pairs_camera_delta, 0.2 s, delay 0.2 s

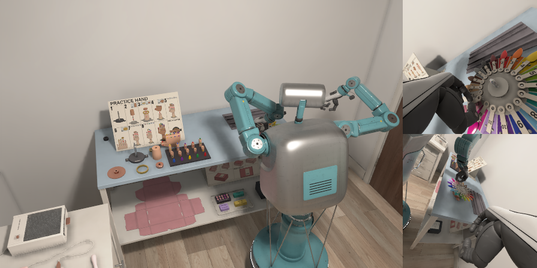R 759 -141 1988, 2 81 58, -96 -15 25, 8, tips 18 31 106, 18 64 108, 7 43 74. L 350 -8 1987, 0 83 57, 77 36 -52, 0, tips 18 -35 106, 20 -53 108, 6 -44 69. Base. Camera 1221, -2 -81 -58

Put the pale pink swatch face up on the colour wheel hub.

R: position x=+0 y=+0 z=+0 grip=-1 thumb thumb_x=+0 thumb_y=+0 thumb_z=+0 index index_x=+0 index_y=+0 index_z=+0 middle middle_x=+0 middle_y=+0 middle_z=+0 | L: position x=+3 y=+2 z=+2 grip=+1 thumb thumb_x=+0 thumb_y=-3 thumb_z=-1 index index_x=+0 index_y=+2 index_z=-1 middle middle_x=+0 middle_y=+0 middle_z=+0 | base forward=+0 left=+0 turn_left=+0.0
